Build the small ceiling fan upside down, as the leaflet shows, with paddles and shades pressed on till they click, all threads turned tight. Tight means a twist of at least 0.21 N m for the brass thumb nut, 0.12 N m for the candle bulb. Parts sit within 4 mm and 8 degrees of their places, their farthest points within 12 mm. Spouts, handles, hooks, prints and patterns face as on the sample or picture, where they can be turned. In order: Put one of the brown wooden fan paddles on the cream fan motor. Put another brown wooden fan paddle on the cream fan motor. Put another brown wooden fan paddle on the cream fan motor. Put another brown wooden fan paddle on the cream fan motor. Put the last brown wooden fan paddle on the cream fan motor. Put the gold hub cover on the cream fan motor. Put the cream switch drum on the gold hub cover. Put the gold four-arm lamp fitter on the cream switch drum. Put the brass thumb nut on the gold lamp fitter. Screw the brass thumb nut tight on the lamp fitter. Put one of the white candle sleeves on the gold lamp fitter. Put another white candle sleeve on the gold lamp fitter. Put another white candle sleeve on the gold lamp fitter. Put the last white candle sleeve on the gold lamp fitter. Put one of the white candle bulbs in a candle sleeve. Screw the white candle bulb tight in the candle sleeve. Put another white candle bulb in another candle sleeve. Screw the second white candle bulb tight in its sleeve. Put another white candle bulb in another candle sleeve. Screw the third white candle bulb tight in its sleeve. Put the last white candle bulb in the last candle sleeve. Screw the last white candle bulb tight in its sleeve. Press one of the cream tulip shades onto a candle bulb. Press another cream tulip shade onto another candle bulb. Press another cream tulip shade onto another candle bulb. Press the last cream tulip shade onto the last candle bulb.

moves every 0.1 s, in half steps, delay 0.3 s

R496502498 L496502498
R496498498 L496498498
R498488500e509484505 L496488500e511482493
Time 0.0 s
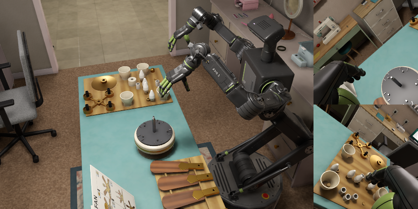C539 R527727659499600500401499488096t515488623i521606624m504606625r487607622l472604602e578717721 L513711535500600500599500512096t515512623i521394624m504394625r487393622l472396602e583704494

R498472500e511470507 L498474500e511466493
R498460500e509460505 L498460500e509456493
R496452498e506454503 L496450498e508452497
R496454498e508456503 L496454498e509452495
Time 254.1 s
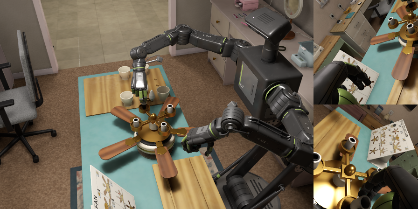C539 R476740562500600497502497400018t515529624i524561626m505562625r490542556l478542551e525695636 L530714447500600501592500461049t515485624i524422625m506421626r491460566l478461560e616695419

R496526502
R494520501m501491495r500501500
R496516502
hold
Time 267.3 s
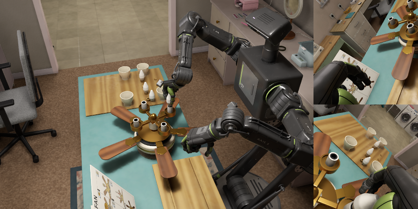C539 R507736553497600498447500585039t515519624i525573626m506574625r490542557l478541552e532660602 L530714447500600501592500461049t515485624i524422625m506421626r491460566l478461560e616695419

R498502500500398500500r500501503l500500502
R498502500500398500500r500500502
R498502502500398500500r500500502l500500502e518528605
R498502502500402500500
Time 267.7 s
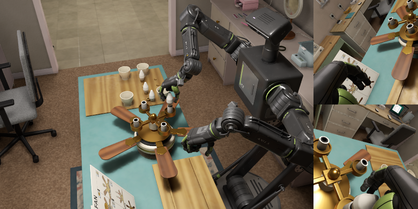C539 R508736553499600497405500532042t515518624i523575625m506575625r490540563l478539556e533660616 L531713447500600501592500461049t515485624i524422625m506421626r491460566l478461560e616695419

R498504502500408500500l501500502
R496504502500416500500
R496502502500422500500
R496502500500424500500
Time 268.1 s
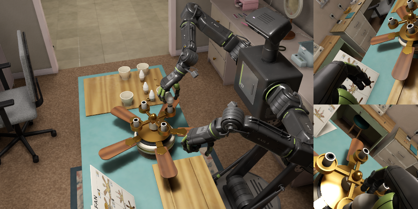C539 R508736553500600498413500450042t515518624i523575625m506575625r490541566l478539558e536670641 L530713447500600501592500461049t515485624i524422625m506421626r491460566l478461560e616695419

R496502502500424500500
R496502504500426500500
R496504504500424500500
R496504502500416500500
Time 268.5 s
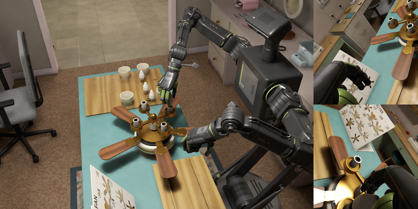C539 R508736553501600499449500414042t515518624i523575625m506575625r490541566l479539560e535676646 L530714447500600501592500461049t515485624i524422625m506421626r491460566l478461560e616695419

R496504502500408500500
R496502502500402500500e469526452
R496502502500398502500
R496502500500396502500e470510428
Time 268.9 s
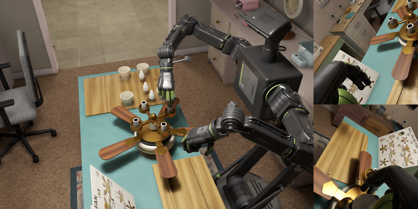C539 R508736553501600500505500400042t515518624i523575625m506575625r490541566l479539560e531688645 L530714447500600501592500461049t515485624i524422625m506421626r491460566l478461560e616695419

R496504500500394500500
R494504501500396500500e479502419
R494504501500402500500
R496502502502434500500
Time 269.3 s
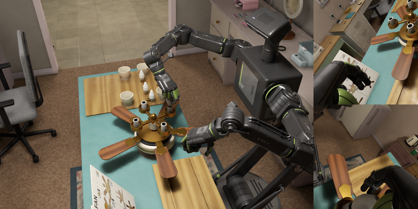C539 R508735553500600500572500430042t515518624i523575625m506575625r490541566l479539560e523693630 L530714447500600501592500461049t515485624i524422625m506421626r491460566l478461560e616695419

R496504502502474502500
hold
hold
hold
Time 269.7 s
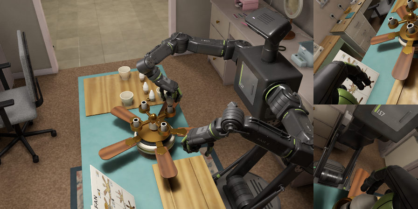C539 R508735553501600500600499491042t515518624i523575625m506575625r490541566l479539560e519695612 L530714447500600501592500461049t515485624i524422625m506421626r491460566l478461560e616695419

hold
R494502499
R492502499
hold
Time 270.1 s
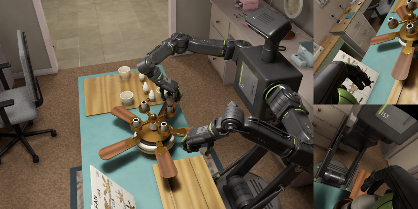C539 R508736553500600500600500491042t515518624i523575625m506575625r490541566l479539560e519695613 L530713447500600501592500461049t515485624i524422625m506421626r491460566l478461560e616695419

hold
hold
R498504502500504500500t500505500i500496500m500496500e502488516
R498504502500506500500
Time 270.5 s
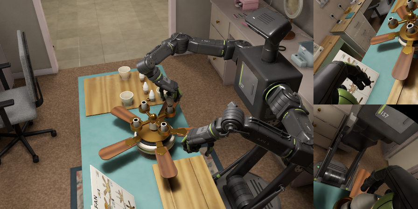C539 R508735553499600500600501491042t515518624i523575625m506575625r490541566l479539560e519695612 L530714447500600501592500461049t515485624i524422625m506421626r491460566l478461560e616695419

R498502504500506498500t500505500m500496500
Rt500504500i500497500m500496500
R496504500500502500500t500499500i500497500m500496500
R496504500500502500500i500497501m500496501
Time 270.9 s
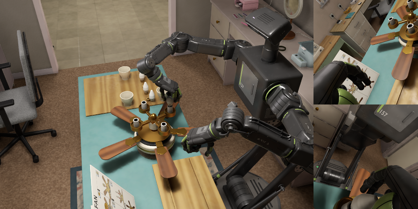C539 R508736553500600500599500488034t515522624i523571625m506571625r490541566l479539560e519694613 L530714447500600501592500461049t515485624i524422625m506421626r491460566l478461560e616695419

R496502502500504500500i500497501m501496501
R496502502498506500500i500496500m501495500
R494502501498514500500i500494500m500499500
R494504501500528500500i500494500m500500499
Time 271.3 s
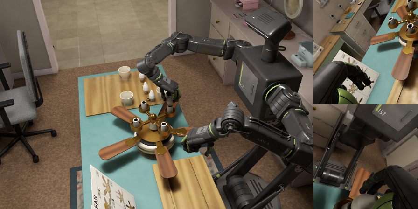C539 R508736553500600501599500486031t514521625i523568626m506566626r490541566l479539560e519694614 L530714447500600501592500461049t515485624i524422625m506421626r491460566l478461560e616695419

R494504501500558500500t501505499i500498499m500496498e513490564
R494504501500586500500t501513498i499495498m500492497r500500498l500500498
R494504501500600500500t502520495i498491496m499489496r500500497
R494504501498604500500t503522494i498489496m499487495l501500497e539478601
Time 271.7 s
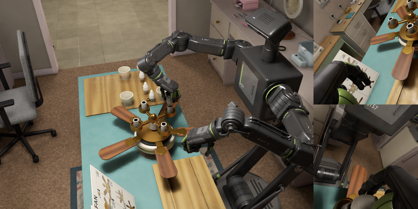C539 R508736553500600500593500463029t514521624i524564626m507566626r490541566l479539560e520694620 L530714447500600501592500461049t515485624i524422625m506421626r491460566l478461560e616695419

R494504501498604500500r500500497
R494502501498602500500r500500497l501500497
R494502501498596500500t502520495e547456566
R494502501500590500500r500500497l500500498e545436545
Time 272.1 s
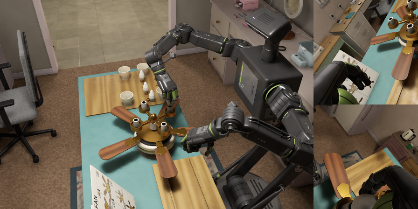C539 R508736553500600500550500414026t514524624i524565625m506565625r490541563l479539557e524692634 L530713447500600501592500461049t515485624i524422625m506421626r491460566l478461560e616695419

R496502504500584500500l500500498
R496502504498578500500r499501497l500500498e537434514
R496502504498574500500
R496504504500572500500e519448488
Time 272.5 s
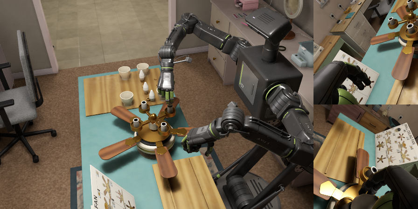C539 R508736553500600500476500403026t515524624i524565625m506565625r491540559l479539554e534681646 L530714447500600501592500461049t515485624i524422625m506421626r491460566l478461560e616695419

R496504504502572500500r500501499l500501499e506468483
R496502504502576500500
R496504504500586500500
R496504504500598500500r500501499l500501499
